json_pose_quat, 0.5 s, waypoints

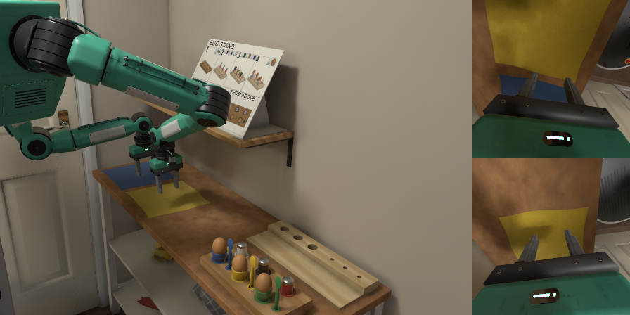R 500 -168 89, 7 -1 -100, -95 31 -7, 55. L 551 5 88, 7 -1 -100, -95 29 -6, 57. Base. Camera -479 -1173 741, 76 54 -35, 59 -81 3
{"right": {"position": [0.500, -0.168, 0.089], "rotation": [0.026, -0.587, 0.809, -0.025], "gripper": 0.055}, "left": {"position": [0.551, 0.005, 0.088], "rotation": [0.024, -0.596, 0.803, -0.022], "gripper": 0.057}, "base": [0.000, 0.000, 0.000]}

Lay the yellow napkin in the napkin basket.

{"right": {"position": [0.508, -0.173, 0.065], "rotation": [0.007, -0.587, 0.810, 0.001]}, "left": {"position": [0.560, 0.001, 0.064], "rotation": [0.003, -0.595, 0.803, 0.005]}}
